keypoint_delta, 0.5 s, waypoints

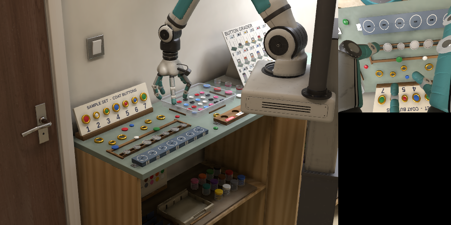R 1 775 1956, 0 100 0, -98 0 21, 82, tips 0 -56 147, 113 -37 129, 27 37 146, -27 37 146, -113 -37 129. Base. Camera 955, 0 40 92, 100 1 0

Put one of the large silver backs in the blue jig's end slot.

R446605451447500474548499529t500520491i500500501m491487487r509487487l500500501 B500500500
